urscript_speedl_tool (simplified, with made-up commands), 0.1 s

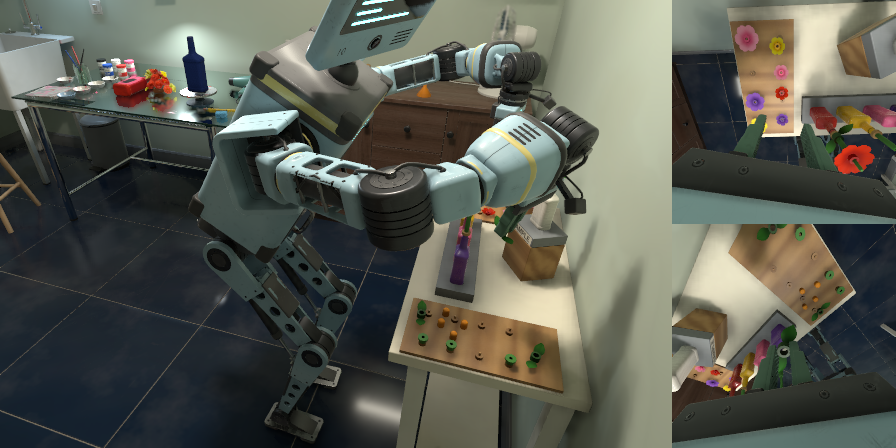R 325 468 710, -18 96 20, -79 -2 -61, 16. L 445 480 1109, 0 100 -1, -55 -1 -84, 49. Base. Camera 1479, 0 55 84, 100 -1 0

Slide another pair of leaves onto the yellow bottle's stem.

right: speedl(in_tool([-0.168, -0.131, -0.088, 0.00, 0.25, -0.64]), a=5)
right: rq_move(227)
left: speedl(in_tool([0.012, -0.012, 0.223, -0.03, -0.03, 0.34]), a=5)
left: rq_move(141)
set_base([0.000, 0.000, 0.00])
